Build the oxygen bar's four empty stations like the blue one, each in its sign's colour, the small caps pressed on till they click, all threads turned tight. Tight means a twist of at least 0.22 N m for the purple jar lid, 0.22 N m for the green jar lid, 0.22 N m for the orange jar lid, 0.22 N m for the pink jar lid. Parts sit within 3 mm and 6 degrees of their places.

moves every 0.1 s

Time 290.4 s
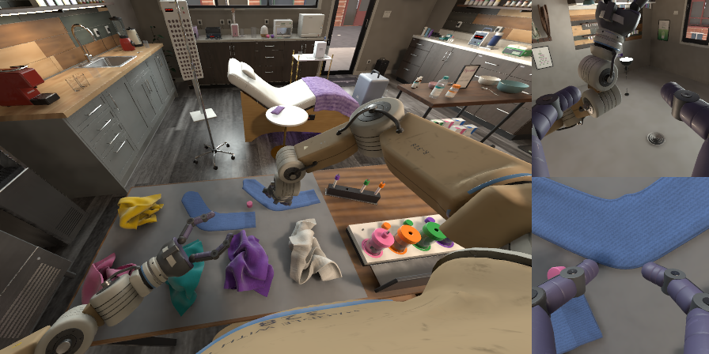C546 R510647360493589545589526463037t500473646i500526646e554550330 L468608308573500568432500573069t500543646i500457646e381588222 E478546

R444502511510470484500
R448501511510472485500e448512480
R461501509508479489500
R475501505505486492500
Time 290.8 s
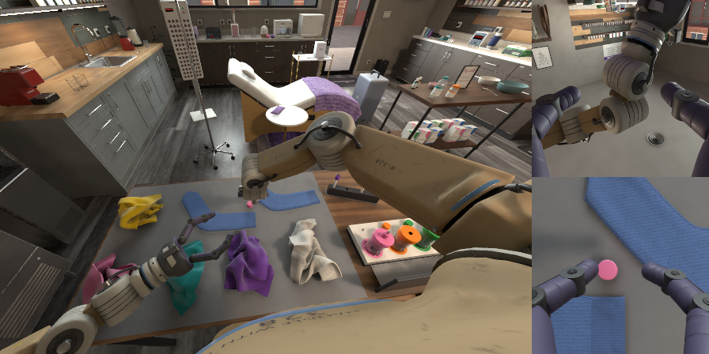C546 R485648365492583555600505508037t500473646i500526646e533553323 L468609308573500568432500573069t500543646i500457646e382588222 E478546

R488500503503493496500
hold
R502499500
R502499499500500500500
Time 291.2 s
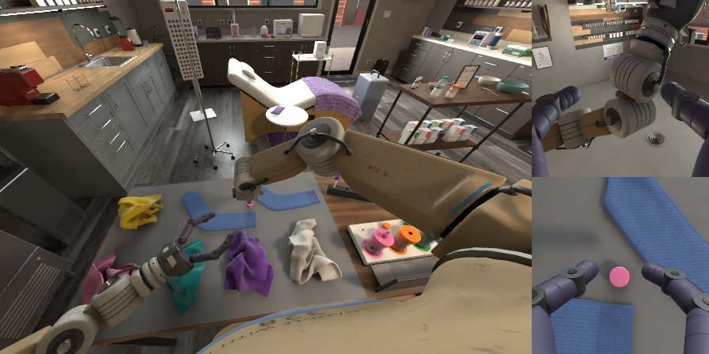C546 R482648366492582556599500514037t500473646i500526646e529554321 L469609308573500568432500573069t500543646i500457646e381588222 E478546

hold
R502501499
R502508499e500511497
R501518498e500520494
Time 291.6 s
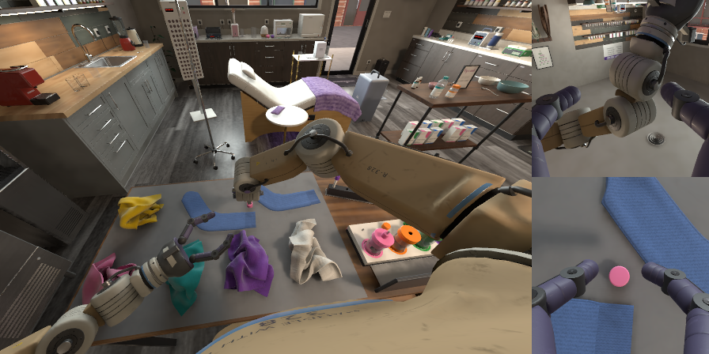C546 R482649366492582556599500514037t500473646i500526646e529556321 L468609308573500568432500573069t500543646i500457646e381588222 E478546

R502527498
R502531498
R501527498e497527487
R502519499t500505500i500495500
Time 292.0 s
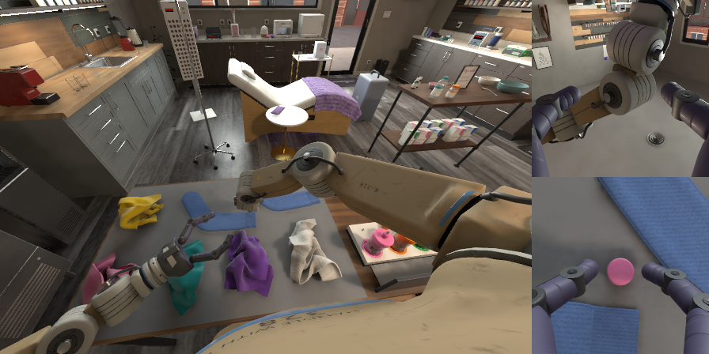C546 R481662365492582556599500514037t500473646i500526646e528567316 L468609308573500568432500573069t500543646i500457646e381588222 E478546

R502510499
R501503499t500505500
Rt500505500i500496500
Rt500505500i500496500
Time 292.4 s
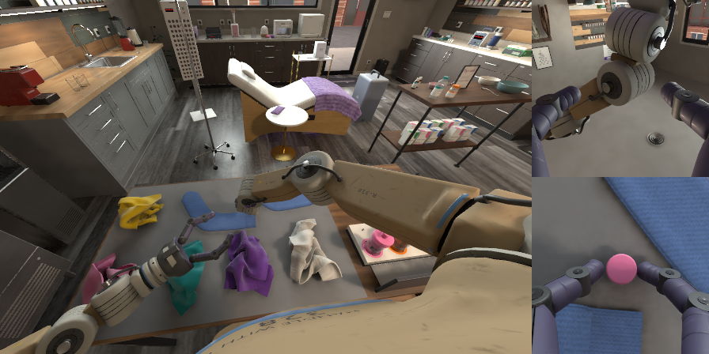C546 R481665365492582556599500514027t500478646i500521646e528570315 L468609308573500568432500573069t500543646i500457646e381588222 E478546

Rt500505500i500496500
Rt500501500i500499500
Rt500506498i500491497
Rt500511495i500483493
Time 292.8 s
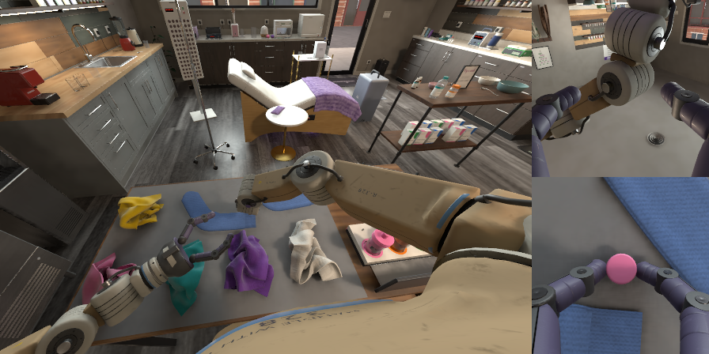C546 R481665365492582556599500514023t500481646i500520647e528570315 L468609308573500568432500573069t500543646i500457646e381588222 E478546

Rt500513494i500481492
Rt500508497i500489496
Rt500506498i500492498
hold
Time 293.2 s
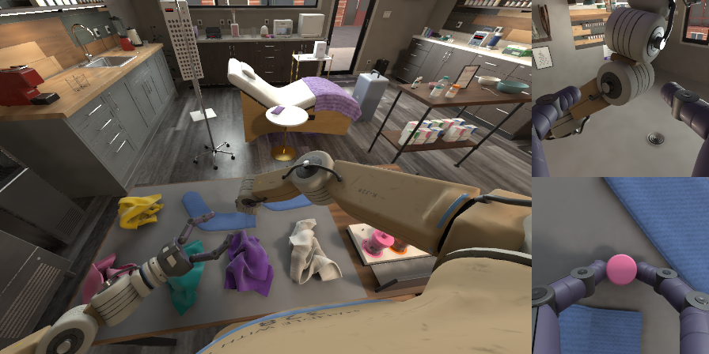C546 R482665365492582556599500514020t500482646i500519646e528570315 L468609308573500568432500573069t500543646i500457646e381588222 E478546

Rt500506498
Ri500491497
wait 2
R502498499
hold
R502498499
R502498499
hold
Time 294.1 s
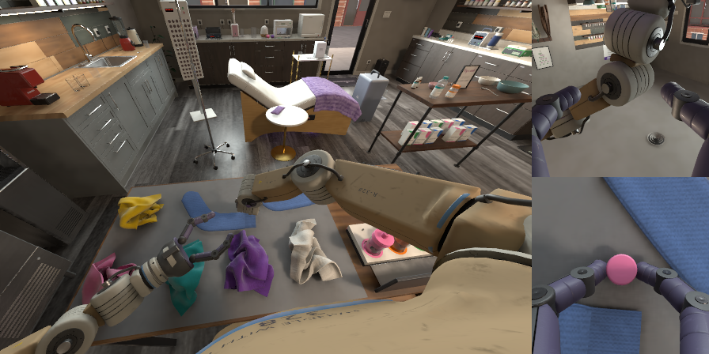C546 R482664365492582556599500514021t500482646i500519646e528569315 L468609308573500568432500573069t500543646i500457646e381588222 E478546

hold
R505488497498503501500
R510477494496509503500
R521471489491521505500i500489497
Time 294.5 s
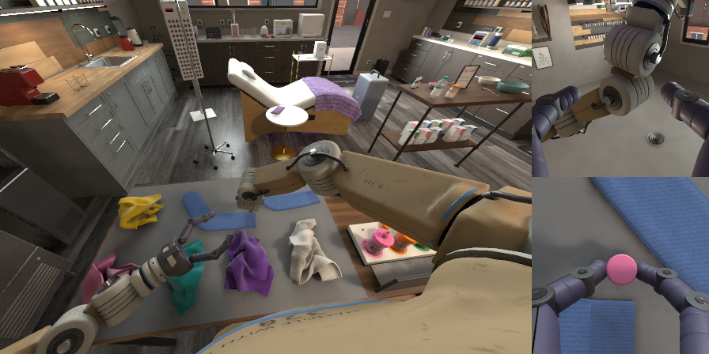C546 R483660364493583555600502509021t500482646i500519646e531566318 L468609308573500568432500573069t500543646i500457646e381588222 E478546

R532471483486533507500t500508497i500487495
R539474478484541506500t500510497i500485495
R541477477484544504500t500511496i500483494e507488507
R541480476486547501500t500513495i500481493e499482504
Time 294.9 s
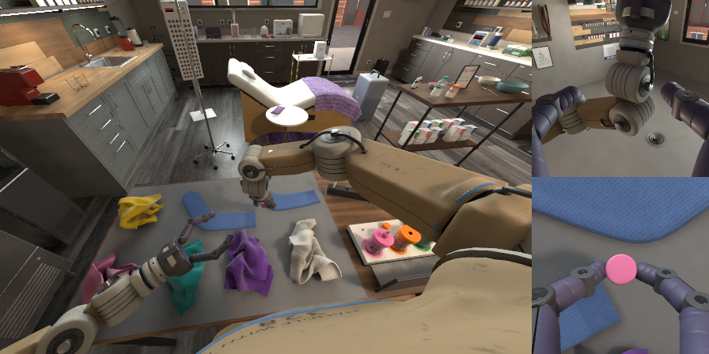C546 R498650356509593536590508457020t500482646i500519646e538560324 L468609308573500568432500573069t500543646i500457646e381588222 E478546

R542481476489548499500t500514494i500479491e496478504
R542482476492548495500e494479501
R542483476493548492500e490479500
R542483476496547489500i500480492e489477498
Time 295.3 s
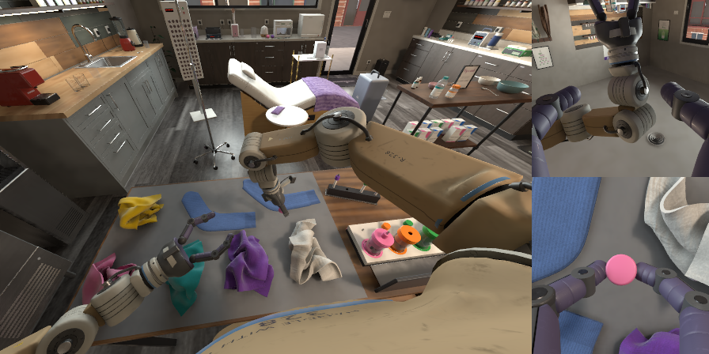C546 R517642344532594507535495406019t500482645i500518646e538551326 L468609308573500568432500573069t500543646i500457646e381588222 E478546

R542483476498546487500e489480499
R540483478500544485500e488483497
R538485479502541483500e488490495
R529488483502531485500e487495495
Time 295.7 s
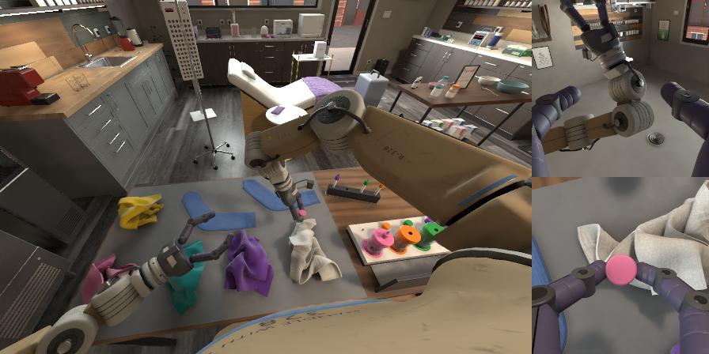C546 R531637336547587487482495402019t500482645i500518646e535544325 L468609308573500568432500573069t500543646i500457646e381588222 E478546

R520491488502521489500e490498496
R512495493501511494500t500511496i500483494e493499498
Rt500507498i500490497e495501499
Rt500505498i500492497
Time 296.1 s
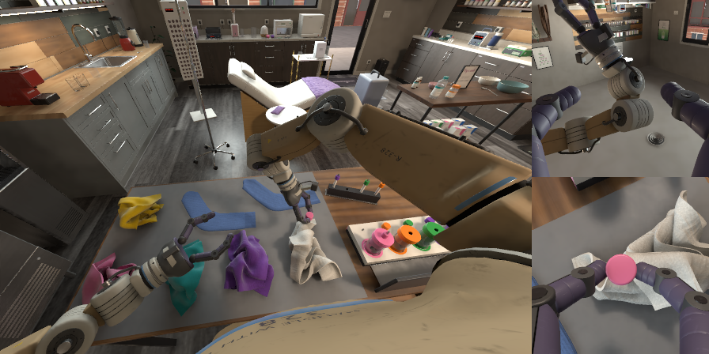C546 R536634333552582478462500407020t500482646i500519646e534543325 L468609308573500568432500573069t500543646i500457646e381588222 E478546

hold
hold
hold
B499496500
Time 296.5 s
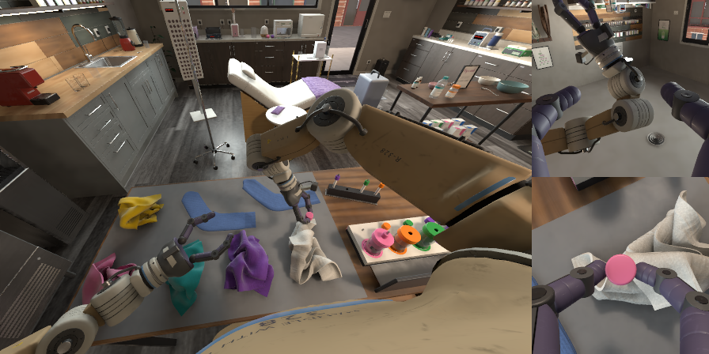C546 R536634333553582478463500407021t500481646i500519646e534543325 L468609308573500568432500573069t500543646i500457646e381588222 E478546

B497487500
B493473501
B490460501
B487451502
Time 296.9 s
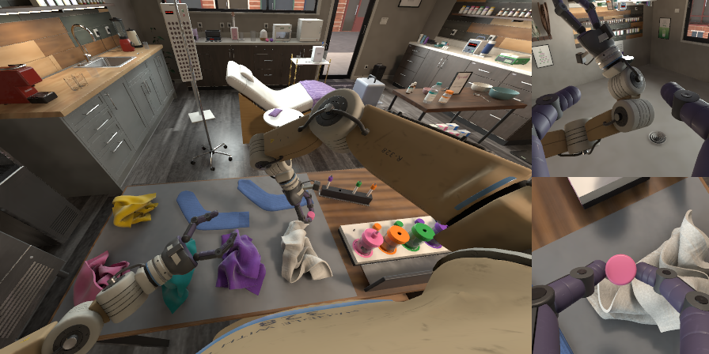C545 R540634336553582479463500407021t500481646i500519646e538544330 L472609311573499568432500573069t500543646i500457646e385589229 E478546

B486449502
B486448502
B487453501
B490464501
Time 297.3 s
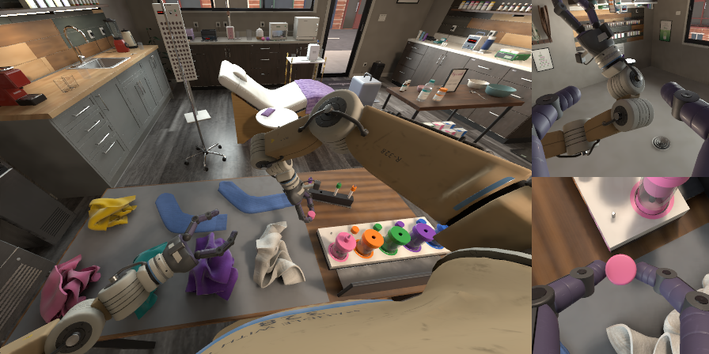C546 R539635336552582478463499407021t500481646i500519646e534544328 L471609311573500568432500573069t500543646i500457646e382589228 E478546

B493477501
B497490500
hold
hold
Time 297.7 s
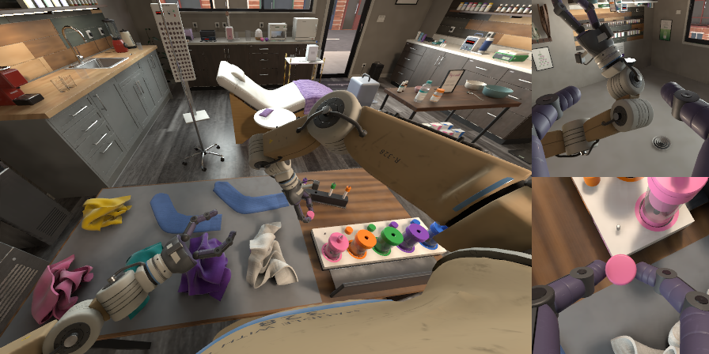C545 R539634336553582479463500407021t500481646i500519646e537544329 L471609311573499568432500573069t500543646i500457646e385589228 E478546

hold
hold
hold
hold
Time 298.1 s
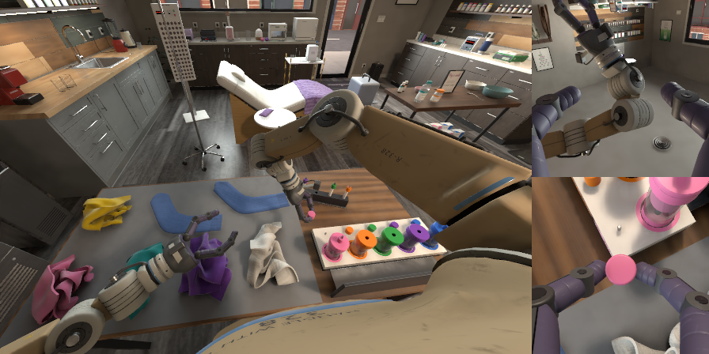C546 R539634336552582479463500407021t500481646i500519646e538544329 L471609311573500568432500573069t500543646i500457646e386589228 E478546

hold
hold
hold
R501503502
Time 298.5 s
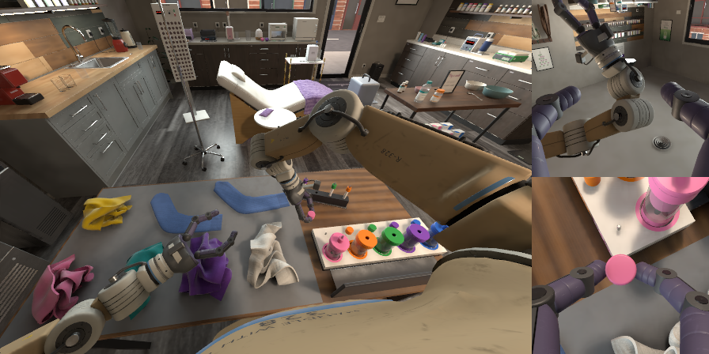C546 R539634336553582479463500407021t500481646i500519646e538544329 L471609311573500568432500573069t500543646i500457646e386589228 E478546

R501513502
R500524503e481512491
R500528504 L501501502
R500525504
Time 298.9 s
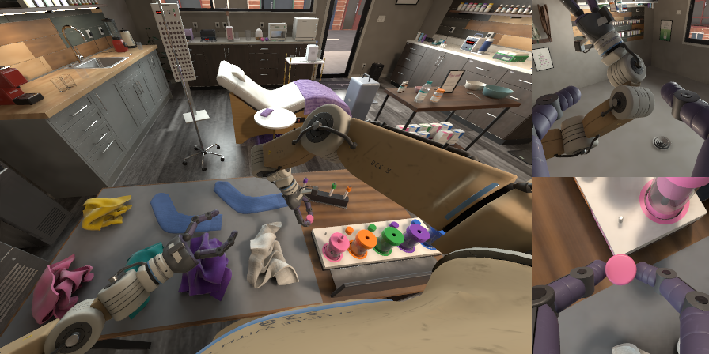C546 R540642337553582478463500407021t500481646i500519646e535549327 L471609311573500568432500573069t500543646i500457646e386589228 E478546

R500516503500500500500i500492498
hold
hold
hold
R500502502
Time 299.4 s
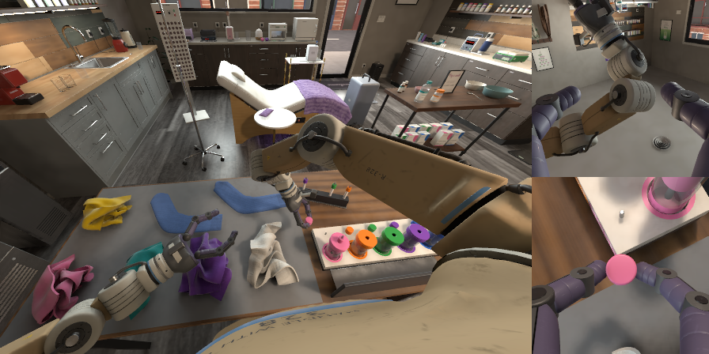C545 R540645337553582478463500407021t500482645i500519646e533553326 L472608311573500568432500573069t500543646i500457646e386589228 E478546

R502502501
R511504498
R522506494
R533509489
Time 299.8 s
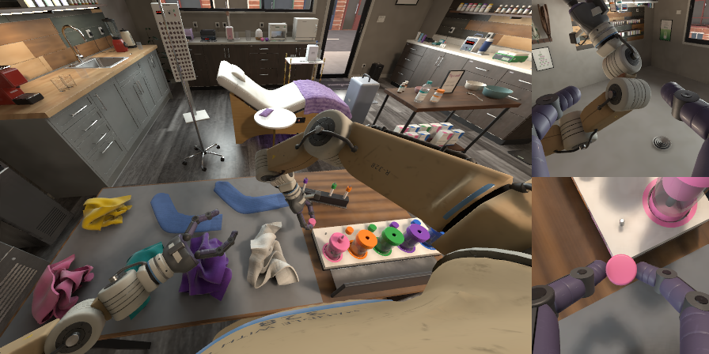C545 R544646335553582479463500407021t500482645i500519646e539552328 L472608311573500568432500573069t500543646i500457646e386589229 E478546

R538511486
R529513489
R517515494
R507516499
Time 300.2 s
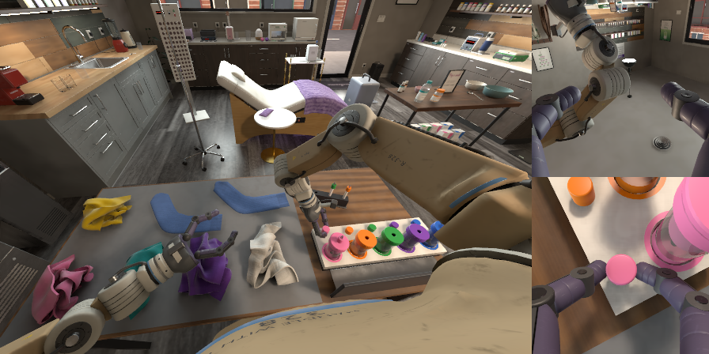C546 R555650331553582479463500407021t500482645i500519646e549552332 L471608311573500568432500573069t500543646i500457646e385589228 E478546

R502516501
R500511502
R501506502
hold
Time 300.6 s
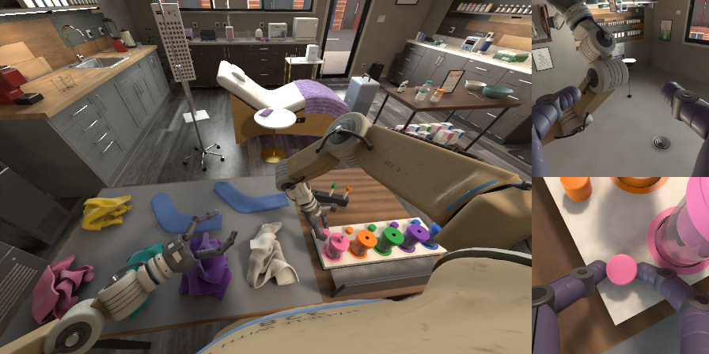C545 R556655330553582478463500407021t500482645i500519646e549556332 L471608311573500568432500573069t500543646i500457646e386589228 E478546

Ri500491497
hold
hold
R499503502
R499504503
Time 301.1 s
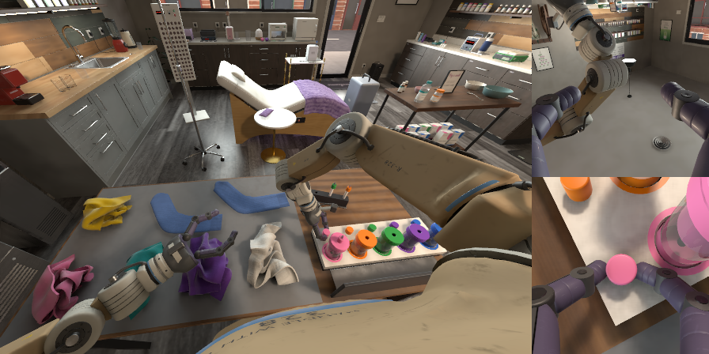C545 R556655330553582478463500407021t500482645i500519646e549556332 L471608311573500568432500573069t500543646i500457646e386589229 E478546

R499505504t500506498i500490496
R499505504500500500500t500508498i500487496
Rt500509497i500484494
Rt500510497i500482494
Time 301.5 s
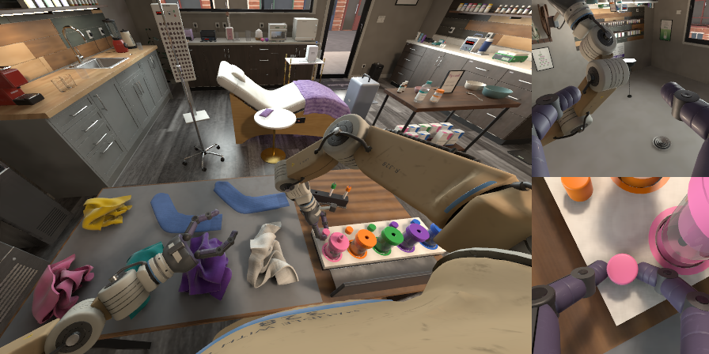C545 R556655331553582478462500407020t500483645i500520646e548556332 L471608312573500568432500573069t500543646i500457646e386589229 E478546

Rt500511496i500480492
Rt500506498i500488496
Rt500501500i500499500
Rt500498500i500502500
Rt500496500i500503500
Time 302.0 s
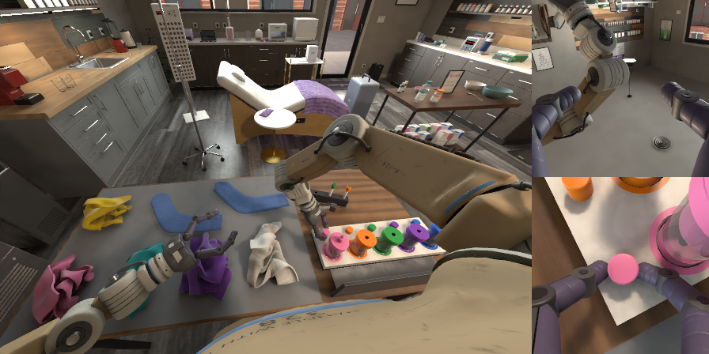C545 R556655331554582478463500407022t500483645i500521646e548556331 L471608312573500568432500573069t500543646i500457646e386589229 E478546

hold
hold
R499502502t500497501
R500496502
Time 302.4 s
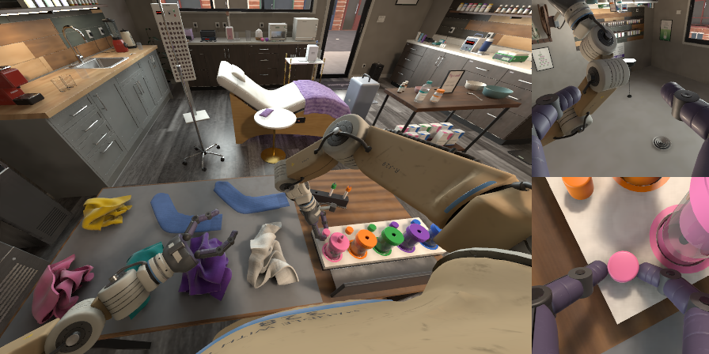C545 R556655331553582478463500407024t500481644i500522645e548556331 L471608312573500568432500573069t500543646i500457646e386589229 E478546

R501491502t500497501i500502501
R501489501t500498500i500500501
R500491501t500504501i500497501
Rt500504500i500496500
